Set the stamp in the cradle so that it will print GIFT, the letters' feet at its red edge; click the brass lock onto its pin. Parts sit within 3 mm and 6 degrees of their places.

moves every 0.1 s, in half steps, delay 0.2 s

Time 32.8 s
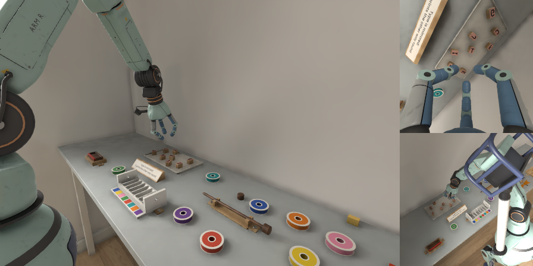C515 R462554455515594531558466574033t500475646i521512647m479512647e430436377

R504530534486484507500
R504528530479488509500
R503526524471490510500
R501526520469492510500
R501526516473494509500
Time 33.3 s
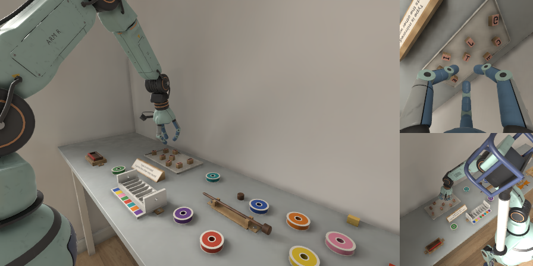C515 R463562464507597522548477585033t500475646i521512647m479512647e435446389

R501524512478496505500
R502520506
R500516502
R500508500500500500500
hold
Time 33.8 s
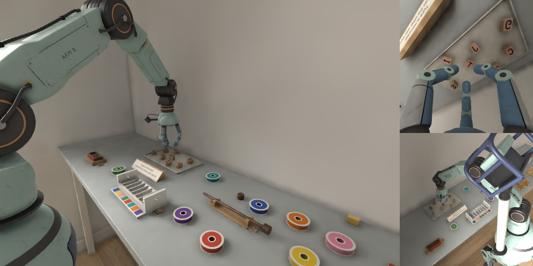C515 R463569468500600500544500590033t500475646i521512647m479512647e437459401

hold
R500500500
hold
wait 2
R502508502
R504516504500502500500
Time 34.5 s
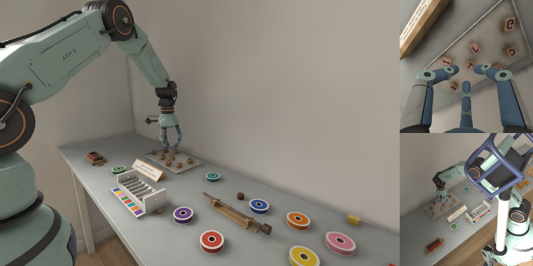C515 R463570468500600500544500590033t500475646i521512647m479512647e438460401

R504530504500504500500
R504540502500504500500
R502544502
R502544500500502500500
R500534500
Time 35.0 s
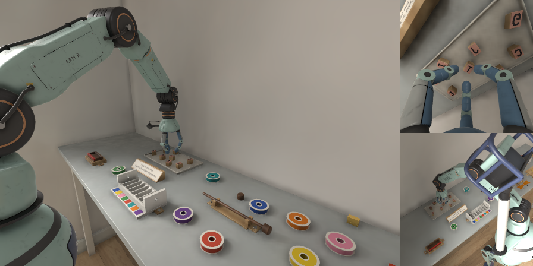C515 R464577469500600500546500589033t500475646i521512647m479512647e439463403

R500522500
R500510500
hold
hold
hold
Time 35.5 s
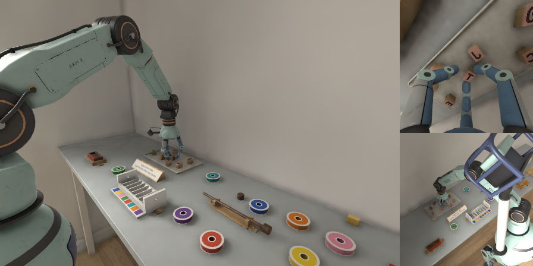C515 R464584469500600500546500589033t500475646i521512647m479512647e440468406

hold
Rt500505500i495497500m505497500
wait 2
Rt500505500i499500499m501500499
Ri500500499m500500499
Rt500505500
Rt500505500
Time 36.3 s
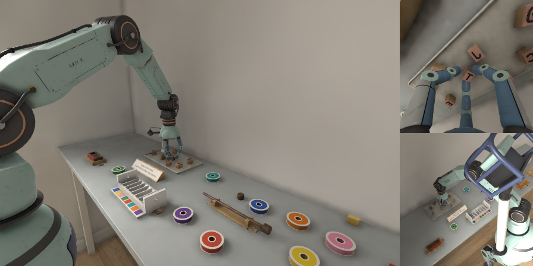C515 R464584469500600500546500589025t500480646i519510647m481510647e440468406

Rt500505500i499500500m501500500
Rt500505500
Rt500500499i498500499m502500499
Rt500502498i494497497m506497497
Rt500505496i490495495m510495495
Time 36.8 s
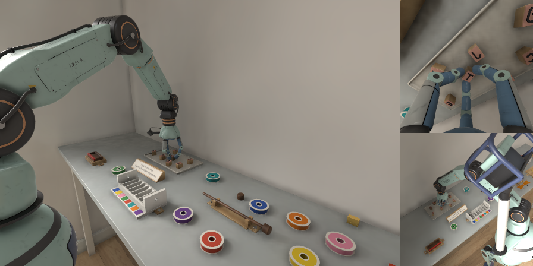C515 R464584469500600500546500589021t500488646i519510647m481510647e440468406

R498492500i490495496m510495496
R496478502t500505498
R482464503502502500500t500504499
R462450506506506498500
R440446507518516495500
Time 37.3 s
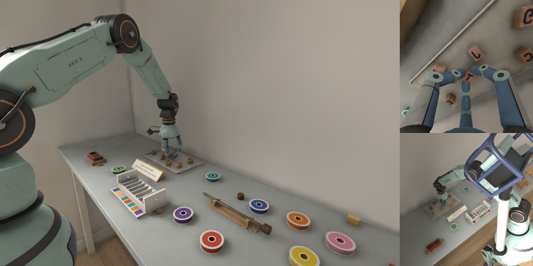C515 R464582469500600500546500589017t500490645i518509646m482509646e439467405

R422452506532530494500
R411462507538540496500
R405468509538546502500m510497496
R401476510531550512500i490497496
R401482510521552519500
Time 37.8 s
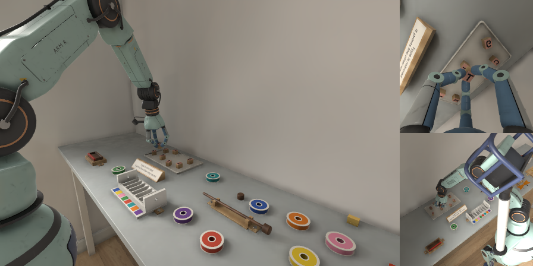C515 R446569471506598521563480575017t500490645i518509646m482509646e429450396

R399486512513554525500
R401490512506554528500
R399494514504556530500
R399496512502556530500i490498496m510498496
R399500512500556528500
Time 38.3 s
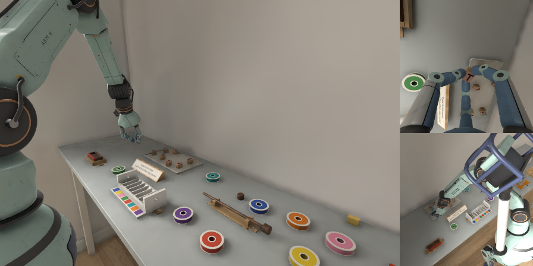C515 R419564474504593536594484531017t500490645i518509646m482509646e417443393

R401504512498556528500
R403508513492558528500
R407510513485558525500
R409516515477558521500
R411520515469558514500
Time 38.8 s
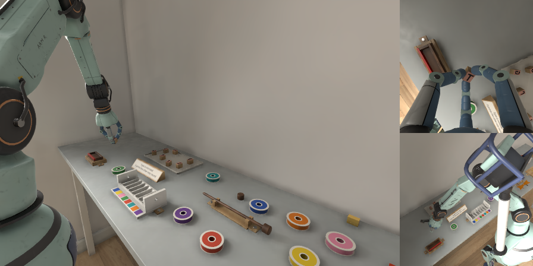C515 R391564477498594534597510478016t500491645i518509646m482509646e406445396

R421526514465552508500
R437530511466542500500
R458532508472528498500
R478532505486512499500
R490524501496502500500t500502499
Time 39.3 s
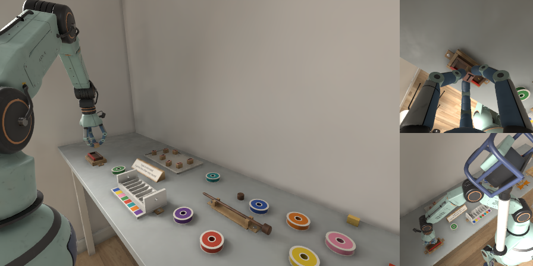C515 R369570480499600507573506432016t500491645i518509646m482509646e393460408

hold
hold
hold
hold
Ri489498496
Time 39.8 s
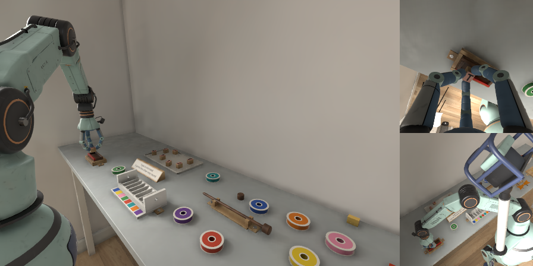C515 R365575480499600500569500428017t500490645i518509646m482509646e390466412

Rm511498496
hold
hold
R498502502498502498500
R496506504494502494500
R494508504492502492500
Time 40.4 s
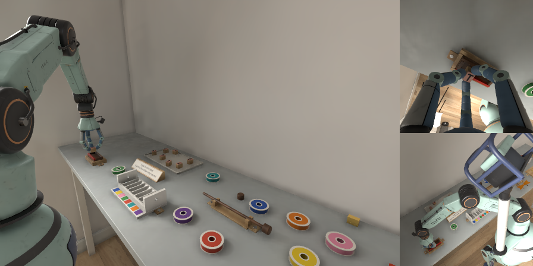C515 R366575480499600500569501428017t500490645i518509646m482509646e390466412

R494508506492502492500
R496506504496500496500
R498506502
R500504500
R500506500
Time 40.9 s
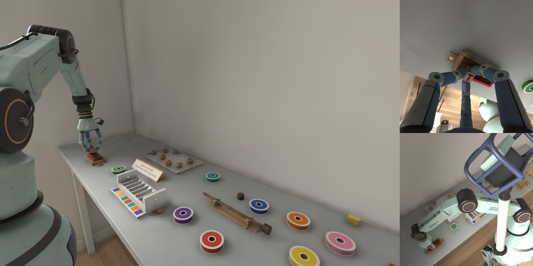C515 R364577481505600495568493427017t500490645i518509646m482509646e387472414

R500506500
R500506500
R500508502t500501499
R498508502
R498506502
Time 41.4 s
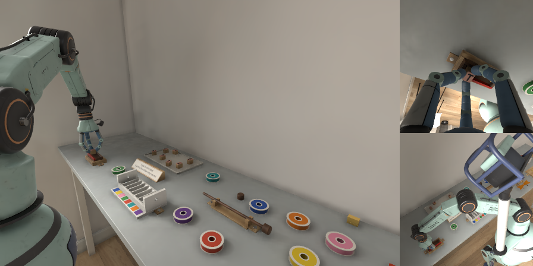C515 R364579481505600495568493427017t500490645i518509646m482509646e387473415

hold
R500502500
hold
Rm511498496
Ri489498496
Rt500501500i494499498m506499498
Rt500501500i499500500m501500500
Rt500498500i502501500m498501500
Rt500495500i503502500m497502500
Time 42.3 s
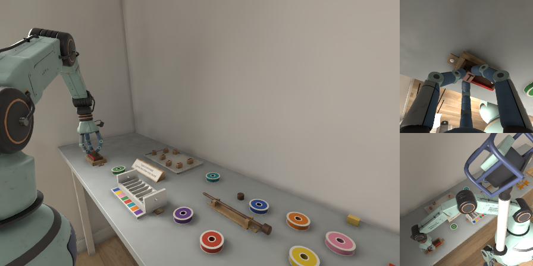C515 R364580482505600495568493427017t500490645i518509646m482509646e386474415

Rt500488501i506504500m494504500
Rt500488501i507505500m493505500
Ri507505501m493505501
Rt500495501m496503501
R500494500i498500501m502499501
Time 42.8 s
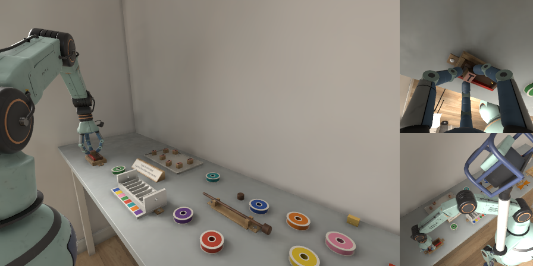C515 R364580482505600495568493427031t500480645i523512646m477512646e386474415

R502480498i496498500m504498500
R514466497504498500500
R534456496510494503500i497498500
R556456495522486507500
R576462494538474508500
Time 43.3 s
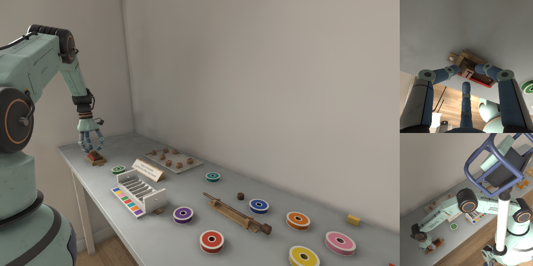C515 R365576481505600496568494427036t500476646i523514647m477513647e387470414

R586468495544464504500
R592474495540456496500
R596482499531454488500
R600488504519454481500
R602492506509454476500
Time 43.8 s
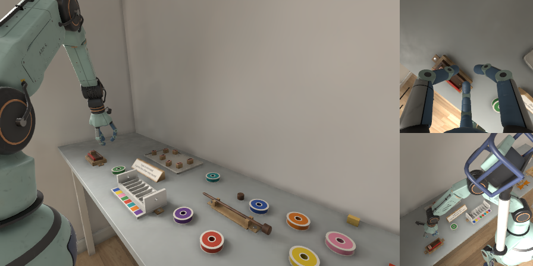C515 R386566481498596529585516451034t500476646i522513647m477513647e403450401

R602494506501454474500
R604498508500452472500
R604500508497452474500
R606502508495452474500
R604506508493452474500
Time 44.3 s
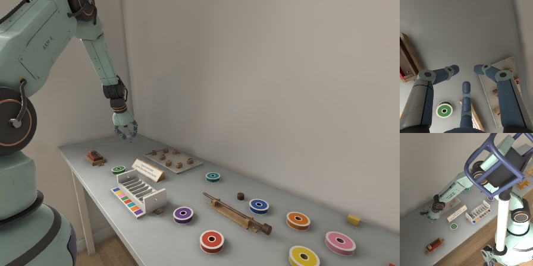C515 R414564483503593537600499494034t500476646i522512647m478513647e415447397

R602510510487450475500
R602514510479450479500
R598518511473452486500
R593524513464452494500
R585530515462454500500
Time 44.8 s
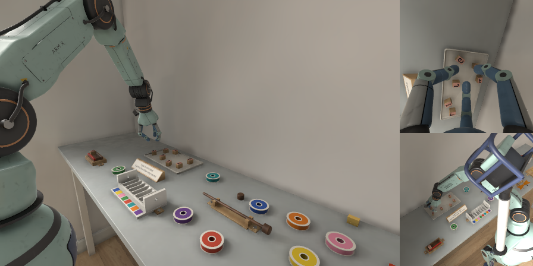C515 R443566485508595530589479541034t500476646i522512647m477513647e426453400

R569534514466464506500
R549532511474478507500
R528530508488490503500
R514522503496498500500
R504510500
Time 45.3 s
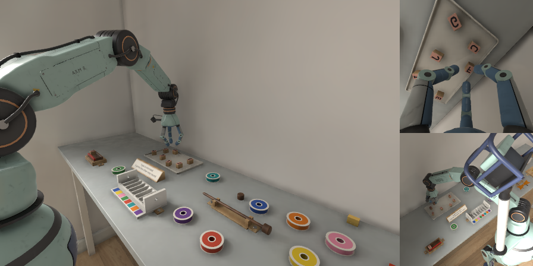C515 R463574488500600502568499574034t500476646i522512647m477513647e437478412

R500502502500500500500
hold
hold
R500500500
hold
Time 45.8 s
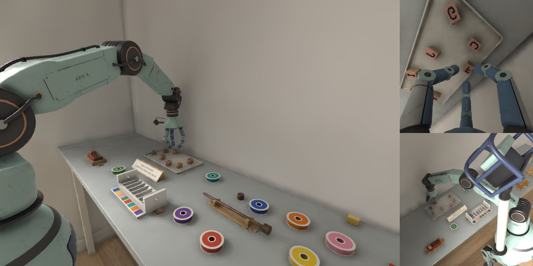C515 R465577489500600500567500574034t500476646i522512647m478513647e438482414

hold
R500506500500502500500
R498514500
R498522500500506500500
R500528500500508500500
R500524500
R500518500
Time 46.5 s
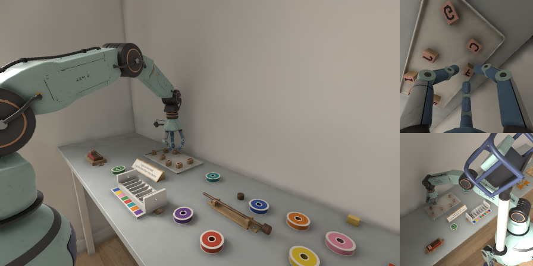C515 R465580489500600500569500572034t500476646i522512647m478513647e438484414

hold
hold
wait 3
Rt500504500i495497500m504498500
hold
Rt500505500i495497500m504498500
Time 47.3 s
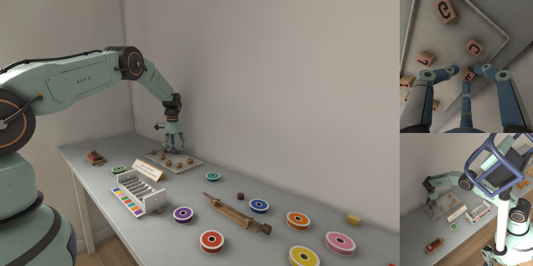C515 R465584489500600500570500571034t500476646i522512647m477513647e439486415

Rt500505500i495497500m504497500
Rt500504500i499500499m500500499
Rt500505500m500500499
Rt500505500i500501499
hold
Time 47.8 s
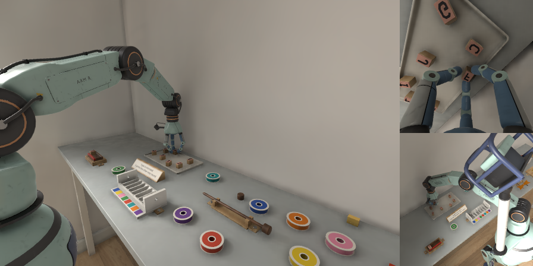C515 R465583489500600500570500571024t500482646i518509648m480510647e439486415

Rt500505500m500501500
Rt500501499i497499499m502500499
Rt500503498i493497497m506497498
Rt500505497i489494495m510494496
R498494498t500505497m510495496
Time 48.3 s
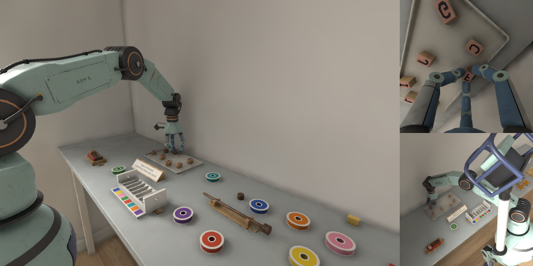C515 R465584489500600500570500571021t500489646i518510647m479512646e439486415

R492480496i491496496
R476464493504498498500
R455452487508496496500
R433446484518488493500
R415452481533476488500
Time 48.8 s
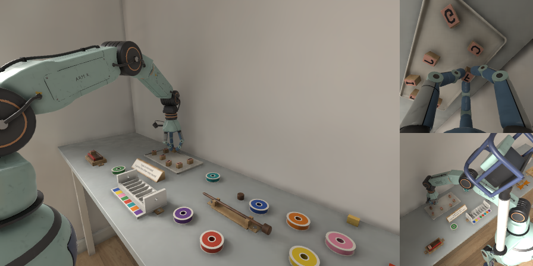C515 R463580488500600501570499572018t500489645i516509646m481510646e437480413

R405460479539466484500
R397468476535460484500
R391476478525454485500
R391482482511452489500
R391488484503450490500
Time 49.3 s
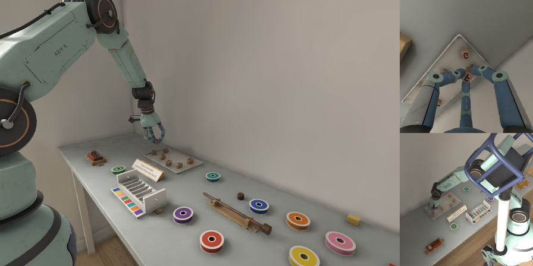C515 R440567483508595530549470582018t500489645i516509646m481510646e425452400

R389492484499448490500
R389496486497448490500
R393502486497450490500
R395504488495448490500
R393508488491444489500
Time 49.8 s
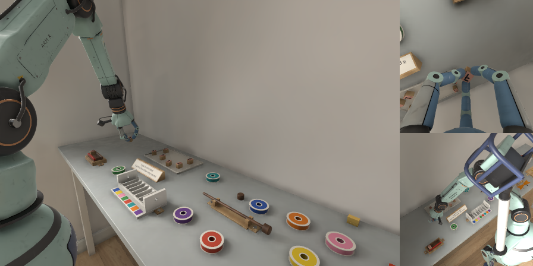C515 R409564479502593537502463593018t500489645i516509646m481510646e413445395

R398514490483446489500
R404520495471446488500
R416526499463450488500
R434532502461458490500
R458534502470472494500
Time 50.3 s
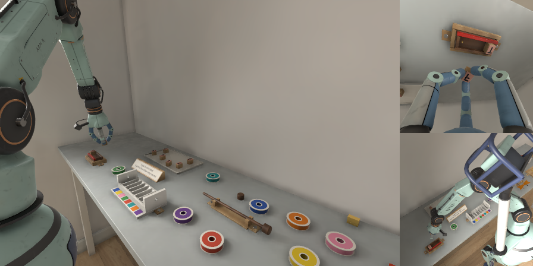C515 R381567475497597523452478585018t500489645i516509646m481510646e401449399

R478534503484486497500
R492524502494496500500
hold
R502502500
Rt500504499m510497496
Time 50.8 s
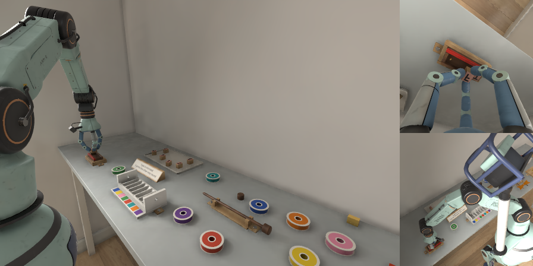C515 R370575475500600500432500574018t500489645i516509646m481510646e392462409

hold
hold
hold
hold
R498502502500502500500
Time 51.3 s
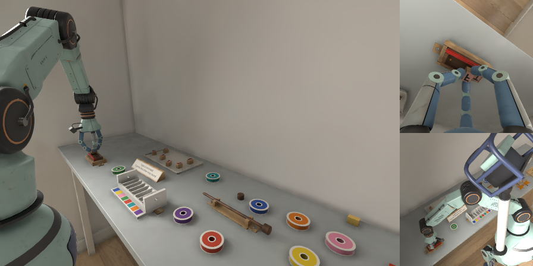C515 R370576475500600500433500574018t500489646i516509646m481510646e392462409

R498506504504504502500
R498506504
R498506502
R498506500502500500500
R500506500
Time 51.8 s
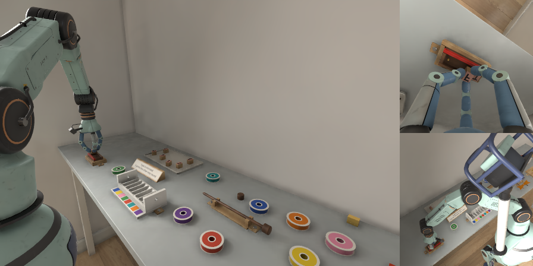C515 R369576476499600502434498575018t500489646i516509646m481510646e393462409

R500506500
R500506500
R498506502
R498508504
R498508504
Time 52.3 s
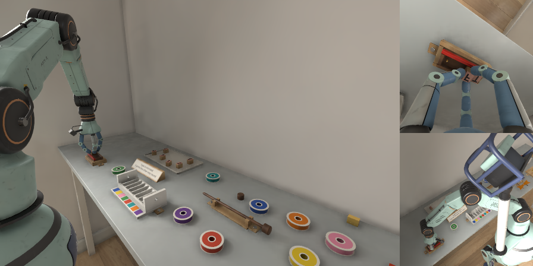C515 R369578476499600503434497575018t500489646i516509646m481510646e392463410

R498506504
hold
R498502500
hold
hold
